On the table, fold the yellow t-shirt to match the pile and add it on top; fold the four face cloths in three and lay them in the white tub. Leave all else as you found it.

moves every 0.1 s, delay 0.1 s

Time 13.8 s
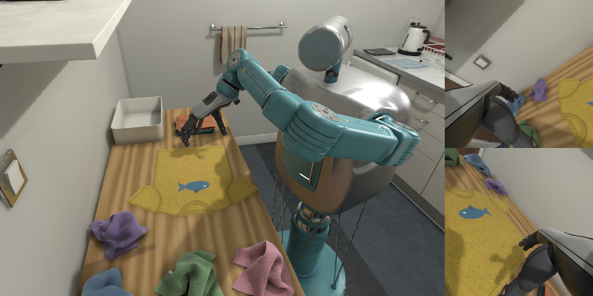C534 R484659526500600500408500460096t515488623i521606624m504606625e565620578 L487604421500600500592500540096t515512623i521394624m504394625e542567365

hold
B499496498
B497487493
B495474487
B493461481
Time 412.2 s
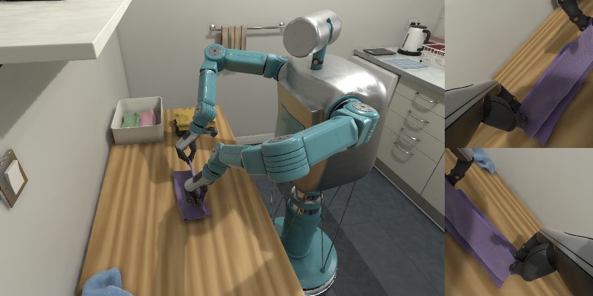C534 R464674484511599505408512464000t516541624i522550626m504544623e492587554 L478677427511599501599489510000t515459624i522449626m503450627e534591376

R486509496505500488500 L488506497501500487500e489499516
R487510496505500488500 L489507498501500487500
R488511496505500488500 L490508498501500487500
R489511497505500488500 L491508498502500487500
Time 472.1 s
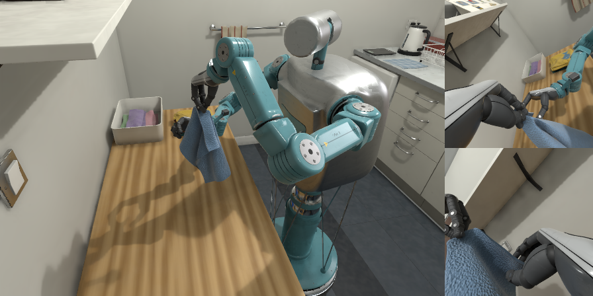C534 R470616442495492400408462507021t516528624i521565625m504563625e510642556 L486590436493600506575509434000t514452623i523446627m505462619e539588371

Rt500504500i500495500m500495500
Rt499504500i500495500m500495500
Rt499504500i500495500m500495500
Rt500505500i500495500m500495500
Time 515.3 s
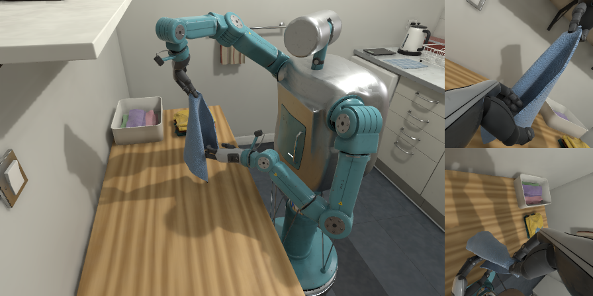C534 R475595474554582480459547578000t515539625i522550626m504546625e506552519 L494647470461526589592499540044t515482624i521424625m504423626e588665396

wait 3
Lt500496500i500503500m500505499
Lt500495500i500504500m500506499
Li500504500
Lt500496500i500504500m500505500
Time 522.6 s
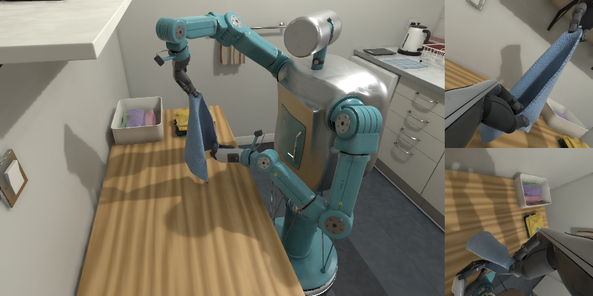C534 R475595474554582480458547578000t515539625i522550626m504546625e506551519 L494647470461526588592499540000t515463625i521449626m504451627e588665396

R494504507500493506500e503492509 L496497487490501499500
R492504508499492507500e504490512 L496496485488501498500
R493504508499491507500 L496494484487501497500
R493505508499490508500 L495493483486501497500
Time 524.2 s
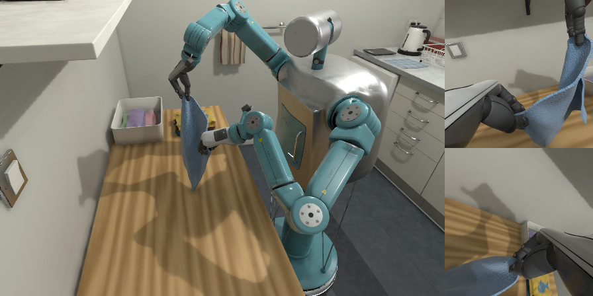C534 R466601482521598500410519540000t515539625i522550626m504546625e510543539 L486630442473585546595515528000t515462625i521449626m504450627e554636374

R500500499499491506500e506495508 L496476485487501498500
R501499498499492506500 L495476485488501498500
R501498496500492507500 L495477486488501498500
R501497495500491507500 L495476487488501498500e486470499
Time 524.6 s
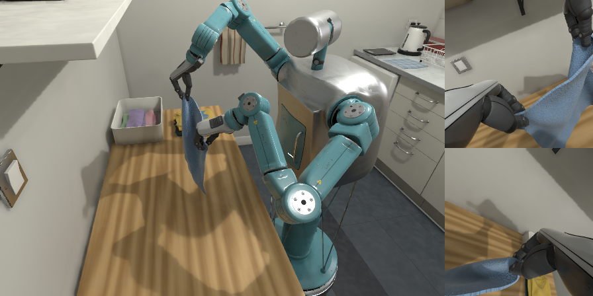C534 R466601482511599501404511527000t515539625i522550626m504546625e512541542 L484620435477592530596516524000t515462625i521449626m504451627e545625373

R502497494499491506500 L496476488489501498500e489465496
R503496494499492506500 L496475488489500498500e492462494
R503496494500493506500 L496476487489500498500e494462495
R502496493500493506500e499502504 L496475488490501498500e497463495
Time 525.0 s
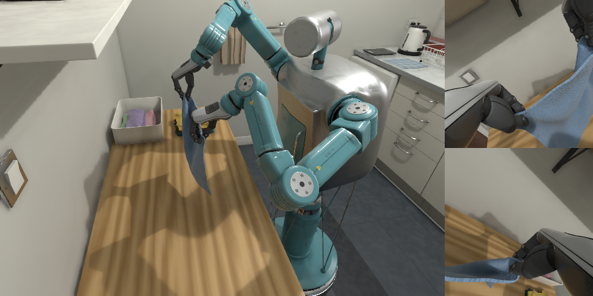C534 R467600479501600501401501515000t515539625i522550626m504546625e514539544 L482609429480597514596517520000t515461625i521450626m504451627e540610371

R502496492499492505500e496505505 L496475488490501498500e499464496
R502495493499493505500e497503504 L496476489490501498500e500465498
R503496494500495504500e499501502 L498481492492501499500e501472499
R502497495500496503500 L499486494495500499500e501481499
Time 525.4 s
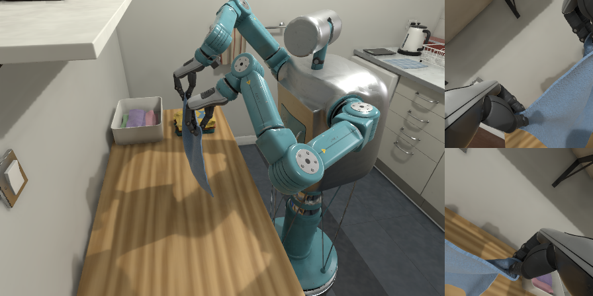C534 R467598476493600500400493505000t515539625i522550626m504546625e513540545 L481599424483598500597517516000t515461625i521450626m504451626e539595370

R501498497 L499493496e501491499
L499498499
hold
hold
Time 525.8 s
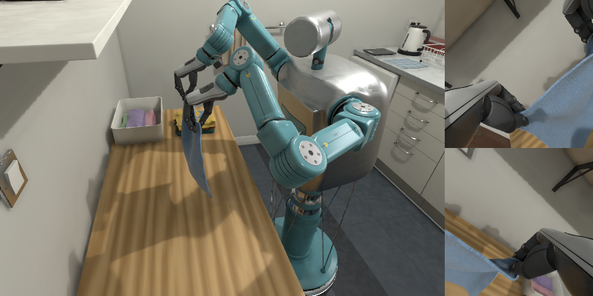C534 R468597475492600500400492502000t515539625i522550626m504546625e513540545 L481597422483599497597517515000t515461625i522450626m504451626e540589370

hold
hold
hold
hold
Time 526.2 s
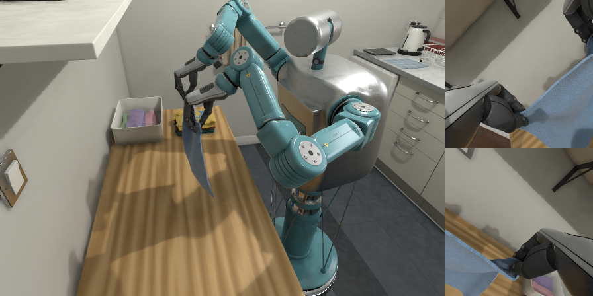C534 R468597475492600500400492502000t515539625i522550626m504546625e513540546 L481597422483599497597517516000t515461625i522450626m504451626e540590370

hold
hold
hold
hold
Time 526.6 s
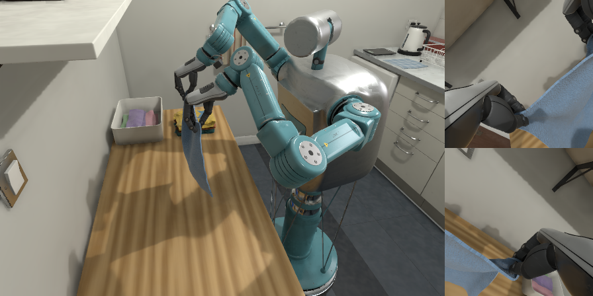C534 R468597475492600500400492502000t515539625i522550626m504546625e513540546 L481597422483599497597517515000t515461625i522450626m504451626e540590370

hold
hold
hold
hold
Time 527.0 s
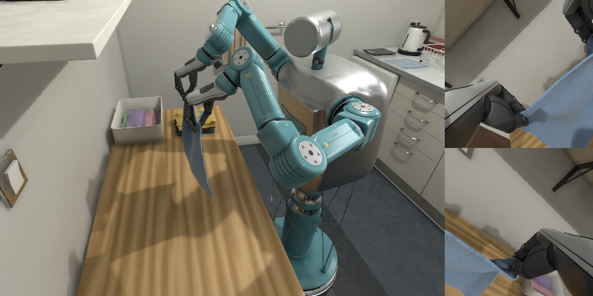C534 R468597475492600500400492502000t515539625i522550626m504546625e513540546 L481597422483599497597517515000t515461625i522450626m504451626e540590370

hold
hold
hold
hold
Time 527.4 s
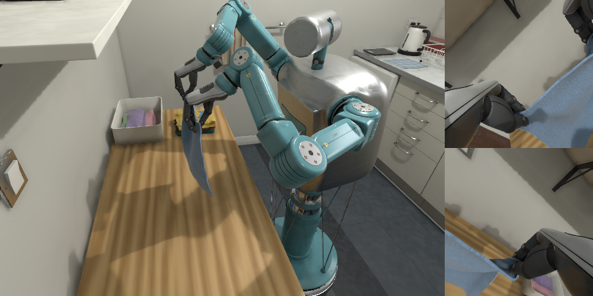C534 R468597475492600500400492502000t515539625i522550626m504546625e513540546 L481597422483599497597517516000t515461625i522450626m504451626e540590370

hold
hold
Rt504535482i497479489m501494495
Rt501509494i499501498m500512500
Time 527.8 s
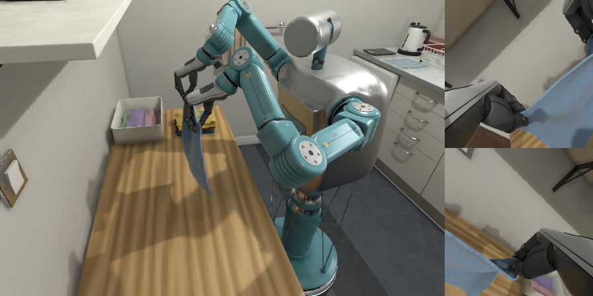C534 R468597475492600500400492502000t515539625i522550626m504546625e513540546 L481597422483599497597517516000t515461625i522450626m504451626e540590370

Rt500482500i500522500m499525501
Rt499475500i499526499m498529501
Rt498471500i499524499m499524501
Rt499487500i499511500m500511500
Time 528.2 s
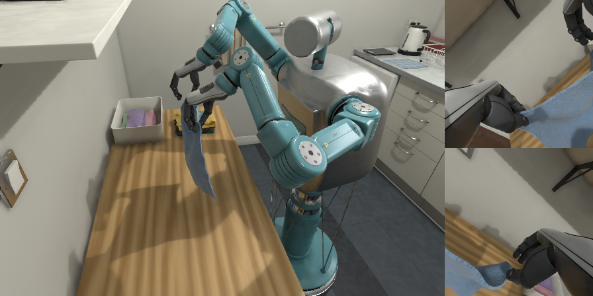C534 R468597475492600500400492502035t515523625i521573625m504572625e513540546 L481597422483599497597517516000t515461625i522450626m504451626e540590370

Rt500497500i500502500m500503500
hold
hold
Ri500499500
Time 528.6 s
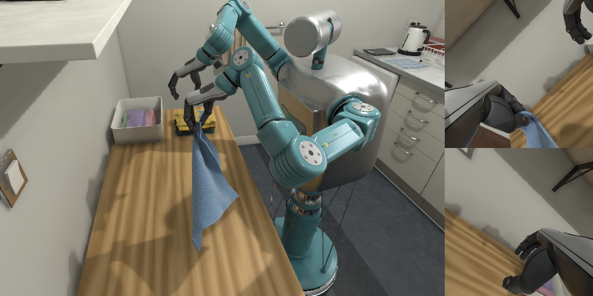C534 R468597475492600500400492502048t515515625i521578625m504578625e513540546 L481597422483599497597517516000t515461625i522450626m504451626e540590370

hold
hold
hold
hold
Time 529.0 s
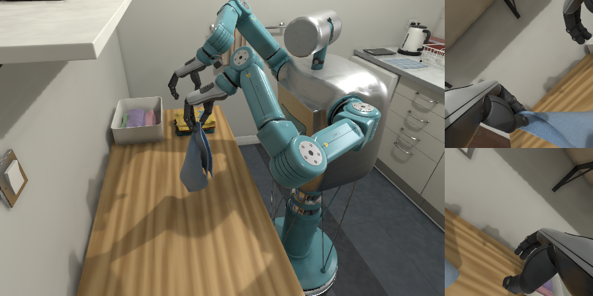C534 R468597475492600500400492502047t515516625i521578625m504578625e513540546 L481597422483599497597517516000t515461625i522450626m504451626e540590370

hold
hold
R498497508498498500500 L500497501500497500500
R496494516497497500500 L500494502500494500500e498489503
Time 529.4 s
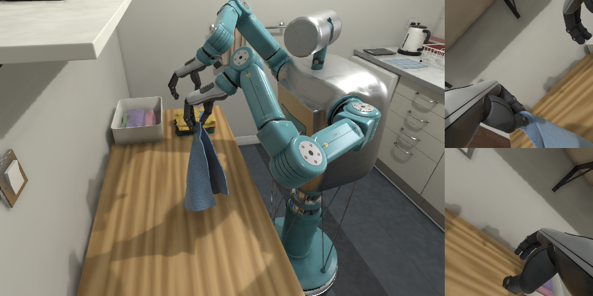C534 R468597475492600500400492502047t515516625i521578625m504578625e513540546 L481597422483599497597517516000t515461625i522450626m504451626e540590370

R494492523495495500500 L500492504500491500500e498480505
R494492525494494500500 L501492504500488499500e497477507
R494496523492494499500 L501493503500487499500e496477510
R494501518490495498500 L500495503501487499500e498479508
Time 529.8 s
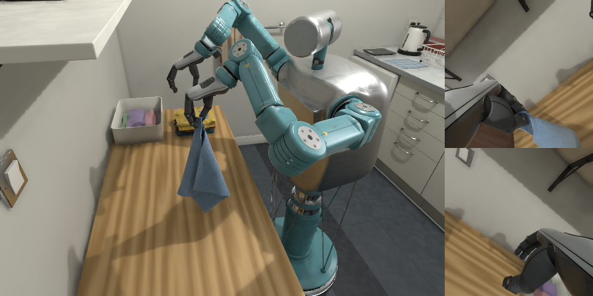C534 R465594484492599491401491495047t515516625i521578625m504578625e514542559 L481594424485599495594516530000t515461625i522450626m504451627e539582372

R495506514489496498500 L500496503501488499500e498479510
R496510513488496498500 L500497503500488499500e497480510
R496513513488496497500 L500497504500487500500e498481511
R495517512488496497500 L500498504500487499500e499481511
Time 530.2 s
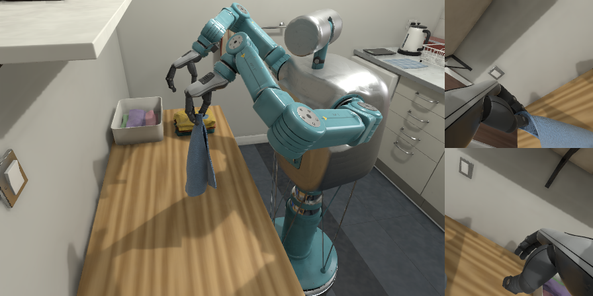C534 R464597490496597474401493489047t515516625i521578625m504578625e514550573 L481592425487599493587515547000t514461625i521450626m504451627e538574376

R495519510488496497500 L500498503501488499500e500481511
R496519509488495497500 L500498503501488500500e499482513
R497520508488495497500 L500498504500488500500e499482514
R497522507488496497500 L500498504500488499500e499484514
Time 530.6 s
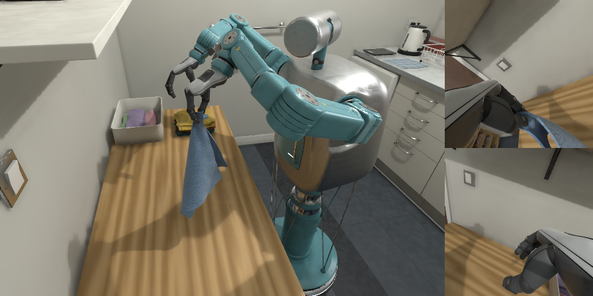C534 R462604494503590457401495484047t515516625i521578625m504578625e515562584 L481591426489599491577514562000t514461625i521450626m504451627e537566381

R497521505488496497500 L500498503501488499500e500484514
R498520503488496497500 L500499503501488499500e501483515
R499519502488496497500 L500498504500488500500e501484515
R499519501488496496500 L500498504500489500500e501485515
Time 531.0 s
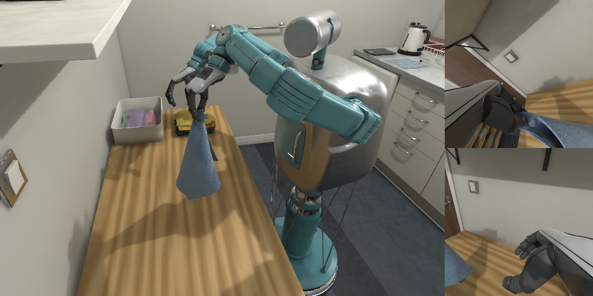C534 R461613495509581442402496478047t515516625i521578625m504578625e516572591 L481591428492599491565512575000t514461624i521450626m504451627e537558388

R500519500488496495500 L500499503501489500500e502486514
R500520499488497495500 L500499503501489500500e502486515
R500520497488497495500 L500499504501490500500e502487516
R500520496488496496500 L500498504501490499500e502487517
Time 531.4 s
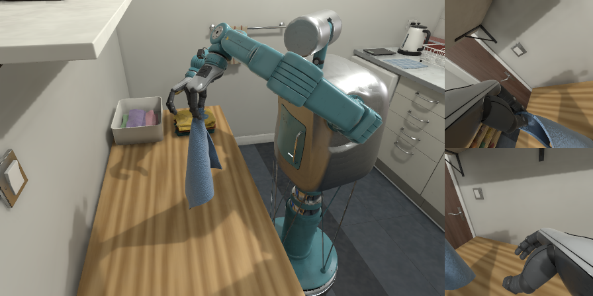C534 R461621494518569430404498474047t515516625i521578625m504578625e517580594 L481590429494599490551512585000t514461624i521450625m504451626e538552394

R500521495488496496500 L500499504501489499500e502488517
R501521494489497495500 L500499504501489500500e502489517
R501522493489497495500 L501499504500490500500e502490517
R501522492488496496500 L500499503500490500500e502491518
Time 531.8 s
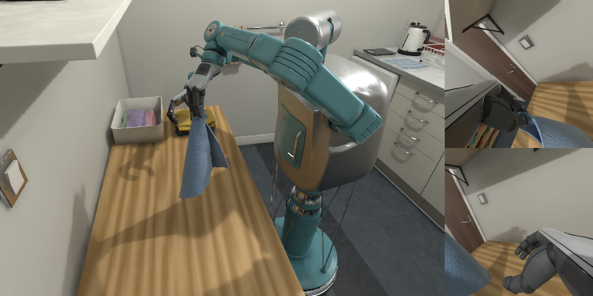C534 R462629491526555420405500469047t515516625i521578625m504578625e515589594 L482590431496599491537510592000t514461624i521450625m504451626e539547401

R502522490488496496500 L500499504501489500500e502491519
R503523489489497496500 L500499504501489500500e502493518
R503518490491498497500 L500499503501492500500e502494514
R502513494493498497500 L500499502500495500500
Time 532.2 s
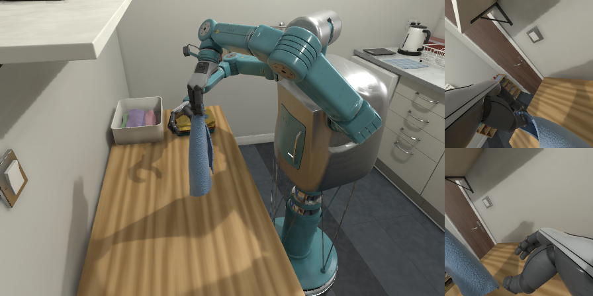C534 R463638487533539414407500464047t515516625i521578625m504578625e514605592 L482590432497600491523509597000t514461624i521450625m504451626e540544409

R501507497 L501500501500497500500
hold
hold
hold
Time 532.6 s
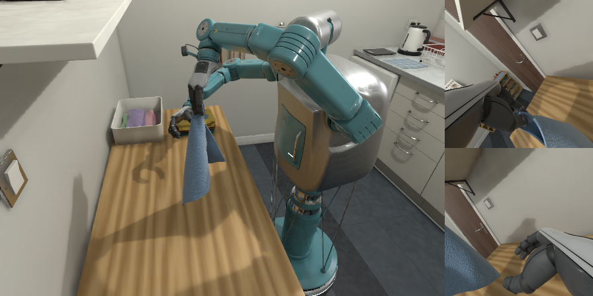C534 R463640486535534413407500462047t515516625i521578625m504578625e514612591 L482590433498600491519509598000t514461624i521450625m504451626e540543411

R500500500
hold
hold
hold
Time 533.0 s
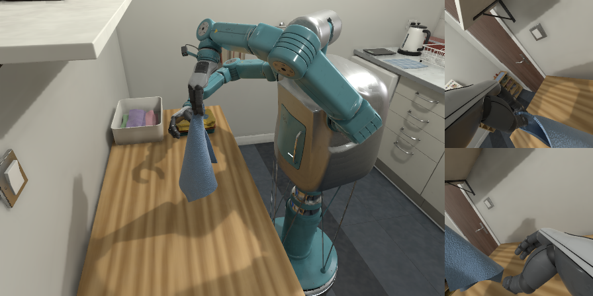C534 R463640486535534413407500462047t515516625i521578625m504578625e514612591 L482590433498600491519509598000t514461624i521450625m504451626e540543411

hold
hold
hold
hold
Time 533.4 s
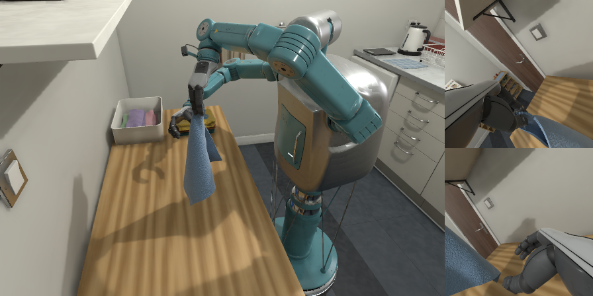C534 R463640486535534413407500462047t515516625i521578625m504578625e514612591 L482590433498600491519509598000t514461624i521450625m504451626e540543411

hold
hold
hold
hold
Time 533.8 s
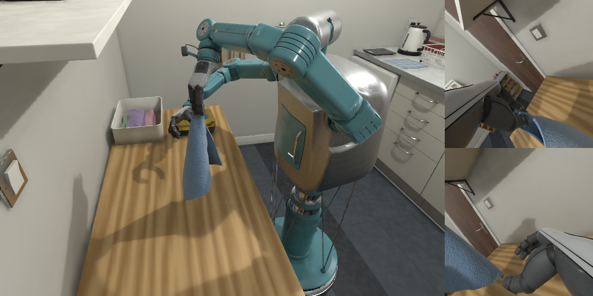C534 R463640486535534413407500462047t515516625i521578625m504578625e514612591 L482590433498600491519509598000t514461624i521450625m504451626e540543411

hold
hold
hold
hold
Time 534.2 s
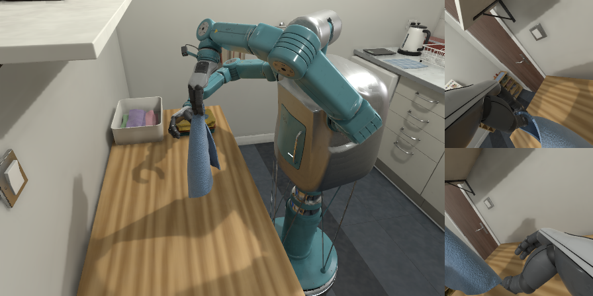C534 R463640486535534413407500462047t515516625i521578625m504578625e514612591 L482590433498600491519509598000t514461624i521450625m504451626e540543411

hold
hold
hold
hold
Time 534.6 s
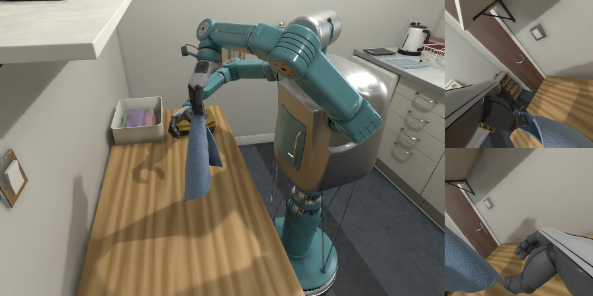C534 R463640486535534413407500462047t515516625i521578625m504578625e514612591 L482590433498600491519509598000t514461624i521450625m504451626e540543411

hold
hold
hold
hold
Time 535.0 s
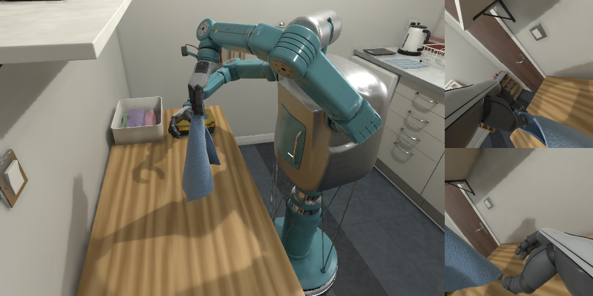C534 R463640486535534413407500462047t515516625i521578625m504578625e514612591 L482590433498600491519509598000t514461624i521450625m504451626e540543411

hold
hold
hold
hold
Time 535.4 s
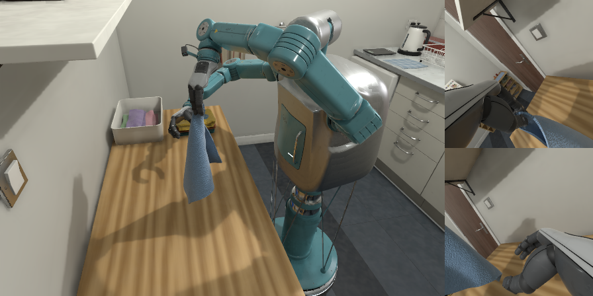C534 R463640486535534413407500462047t515516625i521578625m504578625e514612591 L482590433498600491519509598000t514461624i521450625m504451626e540543411

hold
hold
hold
hold
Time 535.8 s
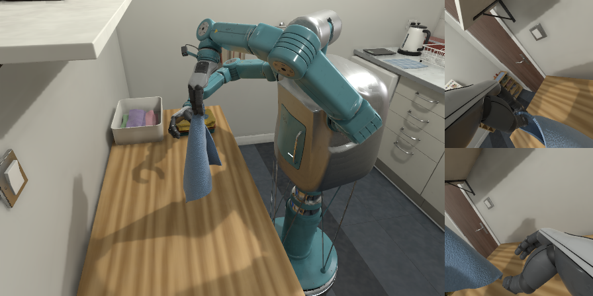C534 R463640486535534413407500462047t515516625i521578625m504578625e514612591 L482590433498600491519509598000t514461624i521450625m504451626e540543411

hold
hold
hold
hold
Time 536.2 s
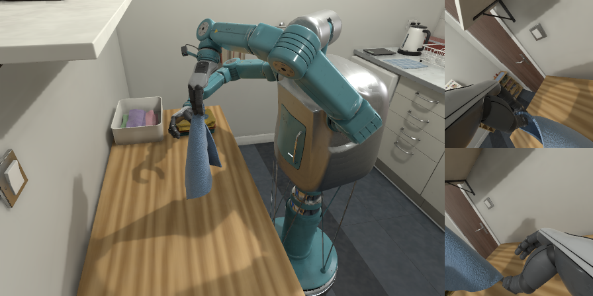C534 R463640486535534413407500462047t515516625i521578625m504578625e514612591 L482590433498600491519509598000t514461624i521450625m504451626e540543411

hold
hold
hold
hold
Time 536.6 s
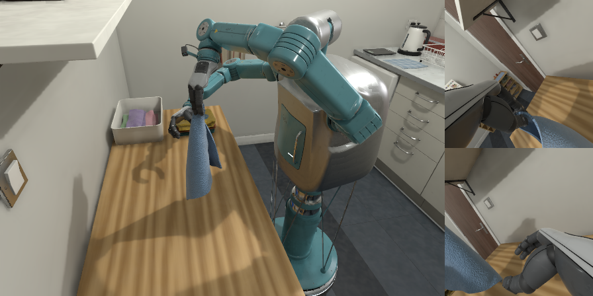C534 R463640486535534413407500462047t515516625i521578625m504578625e514612591 L482590433498600491519509598000t514461624i521450625m504451626e540543411

hold
hold
hold
hold
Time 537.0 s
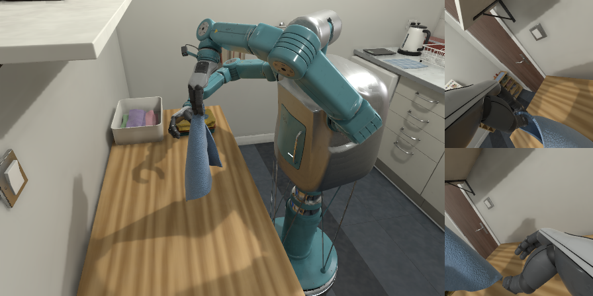C534 R463640486535534413407500462047t515516625i521578625m504578625e514612591 L482590433498600491519509598000t514461624i521450625m504451626e540543411

hold
hold
hold
hold
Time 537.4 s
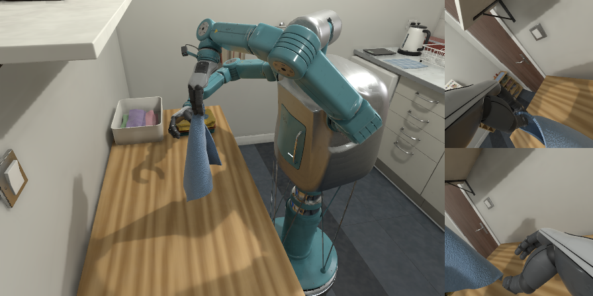C534 R463640486535534413407500462047t515516625i521578625m504578625e514612591 L482590433498600491519509598000t514461624i521450625m504451626e540543411

hold
hold
hold
hold
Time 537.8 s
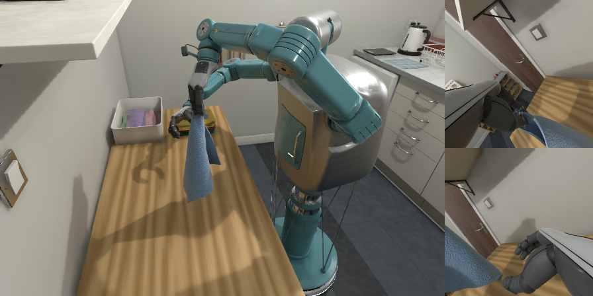C534 R463640486535534413407500462047t515516625i521578625m504578625e514612591 L482590433498600491519509598000t514461624i521450625m504451626e540543411

hold
hold
hold
hold
hold
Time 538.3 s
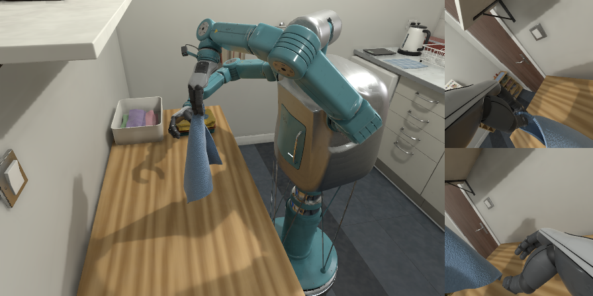C534 R463640486535534413407500462047t515516625i521578625m504578625e514612591 L482590433498600491519509598000t514461624i521450625m504451626e540543411

hold
hold
hold
hold
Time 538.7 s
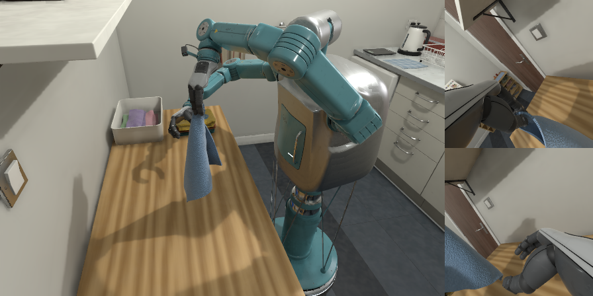C534 R463640486535534413407500462047t515516625i521578625m504578625e514612591 L482590433498600491519509598000t514461624i521450625m504451626e540543411

hold
hold
hold
hold
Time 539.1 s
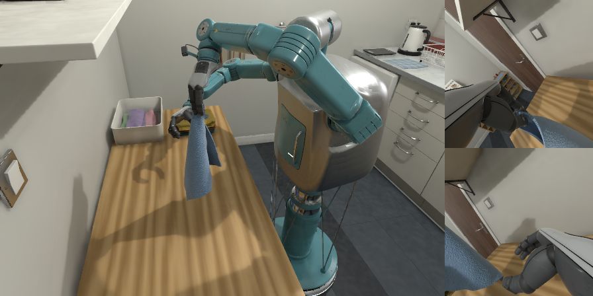C534 R463640486535534413407500462047t515516625i521578625m504578625e514612591 L482590433498600491519509598000t514461624i521450625m504451626e540543411

hold
hold
hold
hold
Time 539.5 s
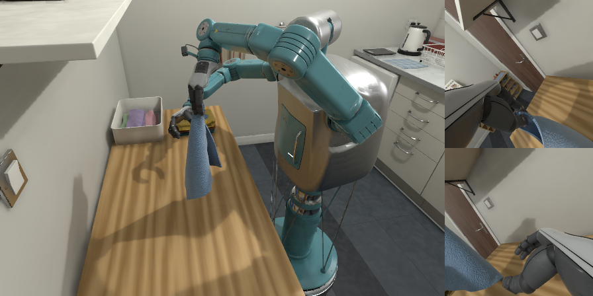C534 R463640486535534413407500462047t515516625i521578625m504578625e514612591 L482590433498600491519509598000t514461624i521450625m504451626e540543411

hold
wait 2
R499500500 L500499500500503500500
R499500499e501506499 L501499501500507500500
R499499499499499500500e501508498 L502500501500510500500
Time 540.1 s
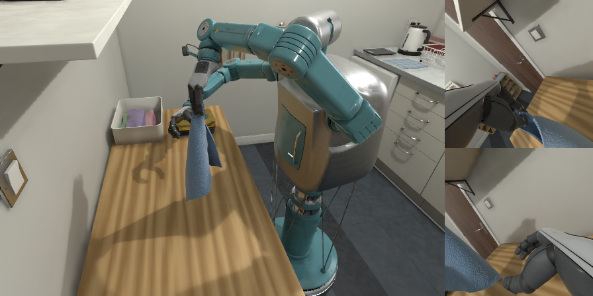C534 R463640486535534413407500462047t515516625i521578625m504578625e514612591 L482590433498600491522509597000t514461624i521450625m504451626e540543411

R498500499499498500500e499506497 L502500501500513500500
R498500499500498500500e498505496 L502499501500514500500
R498499499500498500500 L502500501500514499500t507459477
R498499498499498500500 L503500501501514499500e508496487
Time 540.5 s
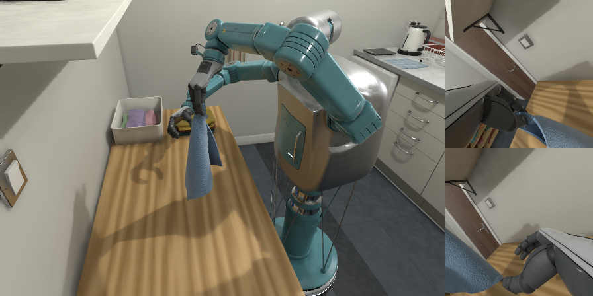C534 R462640485538534414408500460047t515516625i521578625m504578625e514615590 L483590433496600491540509591000t514461624i521450625m504451626e542542406

R498500498499498500500 L503500501501515500500
R498500499500498500500 L502499501500515500500
R498500498500498500500 L502499501500514500500
R497500498500498500500 L502500501500514500500
